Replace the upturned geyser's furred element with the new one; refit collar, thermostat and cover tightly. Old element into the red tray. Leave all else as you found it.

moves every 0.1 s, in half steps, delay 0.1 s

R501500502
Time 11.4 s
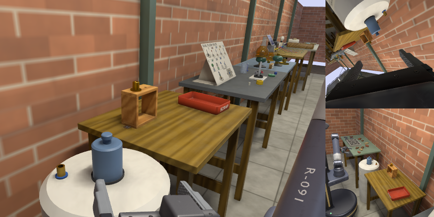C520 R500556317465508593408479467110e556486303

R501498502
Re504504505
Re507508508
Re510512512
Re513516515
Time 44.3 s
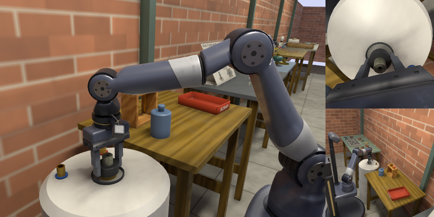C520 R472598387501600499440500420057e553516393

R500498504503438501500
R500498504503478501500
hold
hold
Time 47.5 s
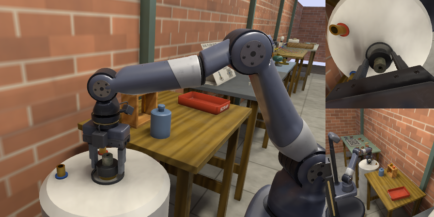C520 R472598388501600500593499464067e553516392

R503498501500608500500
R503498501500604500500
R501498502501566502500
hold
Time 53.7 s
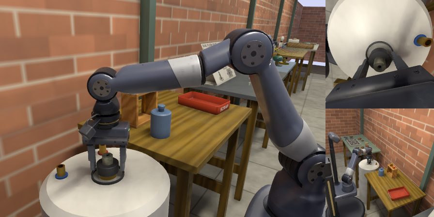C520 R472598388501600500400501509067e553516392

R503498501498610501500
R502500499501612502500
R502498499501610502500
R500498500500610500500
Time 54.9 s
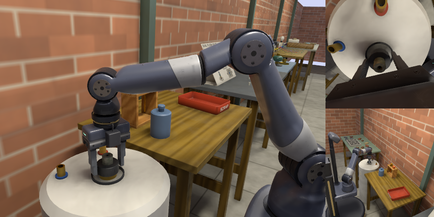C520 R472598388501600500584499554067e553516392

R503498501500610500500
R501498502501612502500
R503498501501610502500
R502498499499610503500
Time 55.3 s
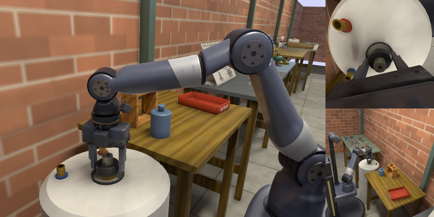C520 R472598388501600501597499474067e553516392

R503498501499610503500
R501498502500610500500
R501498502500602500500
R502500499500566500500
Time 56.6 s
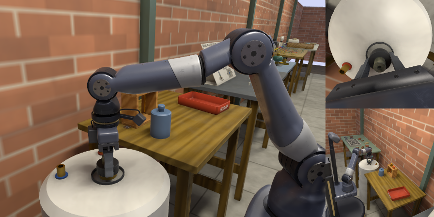C520 R472598387501600500529500404056e553516392

R501498502500412500490
R501498502500392500500
R501498502500390500500
R503498501500390500500
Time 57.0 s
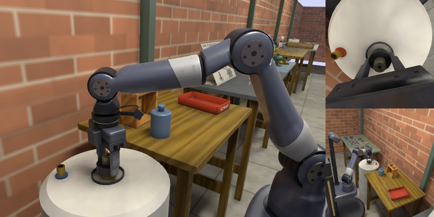C520 R472598388501600500574500433056e553516392

R503498501499388498500
R503498501499390498500
R503498501499388498500
R503498501499390498500
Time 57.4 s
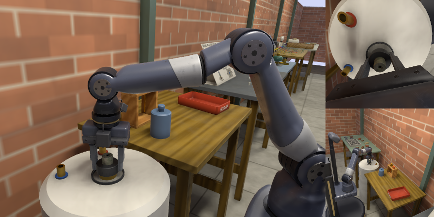C520 R472598388500600500600500509056e553516392

R503498501499388498500
R503498501501390497500
R503498501501388497500
R504498500501390497500
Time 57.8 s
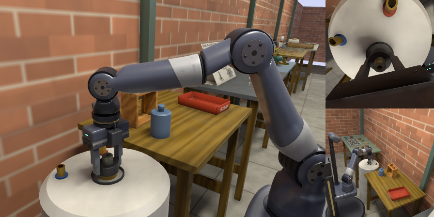C520 R472597388500600500560500580056e553516393

R504498500501390497500
R505498502501388497500
R504498503502388499500
R504498503502390499500
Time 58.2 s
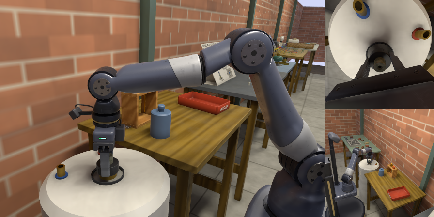C520 R472597387500600499482501598056e553516393

R504498503502390499500
R504498503502388499500
R504498503502388499500
R504498503502390499500
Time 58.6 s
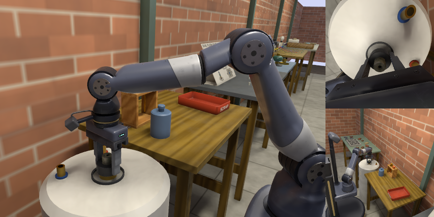C520 R472597387500600499415501553056e553516393

R504498503502390499500
R502498504502390499500
R502498504502390499500
R502498504502388499500
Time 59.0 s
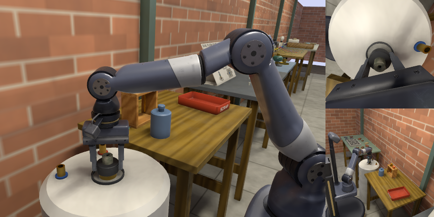C520 R472597387501600499403501474056e553516393

R502498504502388499500
R502498504500390500500
R502498504500398500500
R501500502503436501500
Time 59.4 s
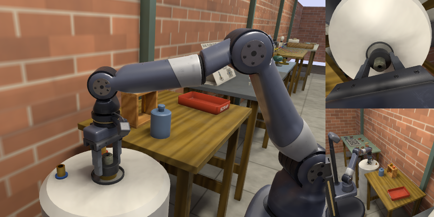C520 R472597387501600500455500411056e553516392

hold
R501500502500496500500
hold
hold
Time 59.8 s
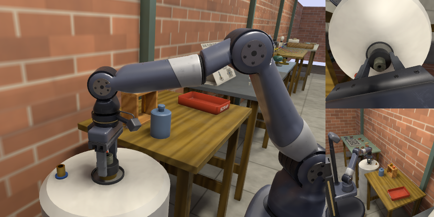C520 R472597387501600500482500402056e553516392

R501500502500504500510
R501500502501514502500
R501500502501546502500
R503498501500578500500
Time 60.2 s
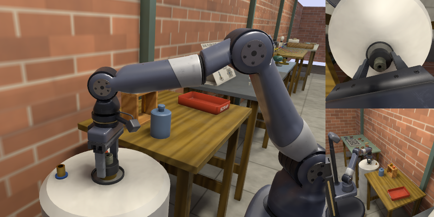C520 R472597388500600500473500404066e553516392

R503496501500596500500
R501498502500602500500
R500498500500604500500
R502498499500602500500
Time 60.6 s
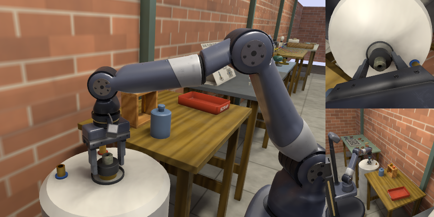C520 R472597388501600500416501445066e553516393

R503498501501604502500
R503498501501604502500
R503498501500606500500
R502498499500604500500
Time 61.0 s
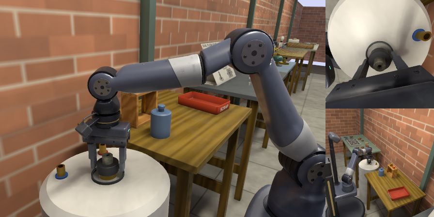C520 R472597388501600500402500520066e553516392

R501498502500604500500
R503498501500604500500
R503500501500604500500
R502500499501604502500
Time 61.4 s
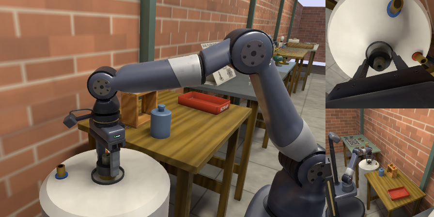C520 R472597388501600500445501583066e553516393

R500498500501604502500
R501496502500602500500
R503498501500604500500
R503500501501606502500
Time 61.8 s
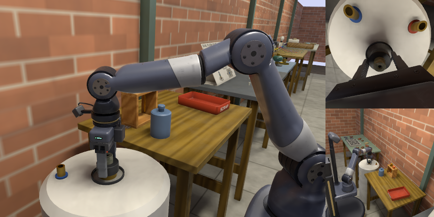C520 R472597388501600500519500598066e553516392

R503498501501604502500
R503498501498602501500
R501498502498604501500
R501498502501606502500
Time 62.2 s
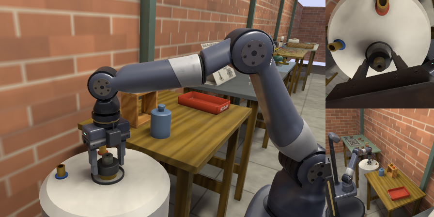C520 R472597388501600500583500556066e553516392

R502498499501604502500
R502498499500596500500
R501498502500560500500
R501498502500522500500
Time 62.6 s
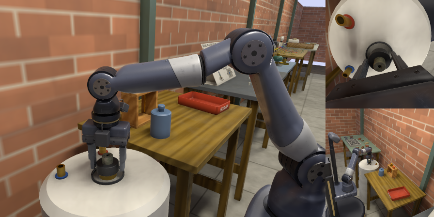C520 R472597387501600500599499487066e553516392

R503498501500504500500
hold
hold
R503500501500500500460
R503500501500500500460
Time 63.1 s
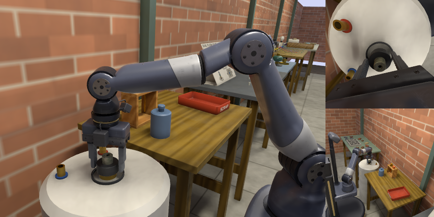C520 R472597388501600500598499483066e553516392

R503498501500500500460
R503498501500500500460
R503498501500492500490
R503498501500452500490
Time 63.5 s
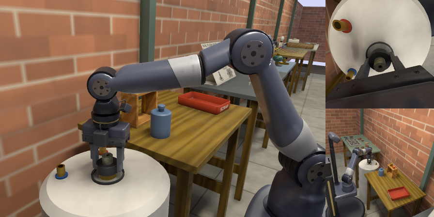C520 R472597388501600500598499483056e553516392

R503496501500412500490
R503496501500392500500
R503496501500388500500
R503494501499390498500
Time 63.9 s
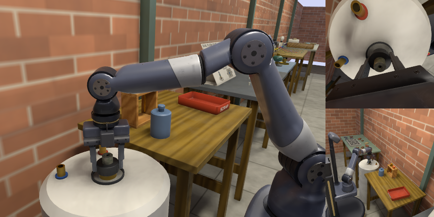C520 R472597388500600500593499537056e553516392

R503494501499390498500
R503494501499388498500
R504494500499390498500
R504492500499388498500
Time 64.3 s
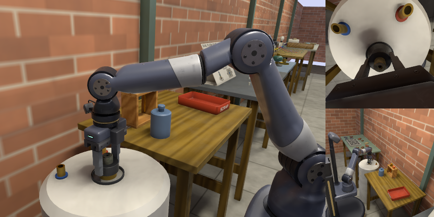C520 R472597387500600500536500593056e553516392

R505492502501390497500
R505492502501388497500
R504492503501398497500
R504492503501436497500
